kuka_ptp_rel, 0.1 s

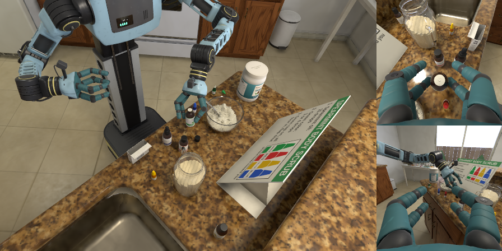R joints -37 26 45 134 126 -75 20, 329 -251 1118, 46 89 -7, 89 -45 7, 45, tips 19 -31 131, 19 31 131, -19 31 131, -19 -31 131. L joints 69 26 -75 96 59 -53 98, 555 -66 1028, 43 -58 -70, -86 -50 -11, 46, tips 19 31 131, 19 -31 131, -19 -21 130, -19 22 131. Torso joints 752. Base. Camera 926 -445 1681, -42 43 -80, 64 76 7

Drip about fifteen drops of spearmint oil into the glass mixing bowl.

R: PTP_REL {A1 0.01, A2 0.03, A3 0.03, A4 0.02, A5 0.01, A6 0.02, A7 0.06}
R: GRIP(45.6)
L: PTP_REL {A1 -0.99, A2 -0.56, A3 -0.57, A4 -0.81, A5 -0.96, A6 0.78, A7 0.38}
L: GRIP(45.9)
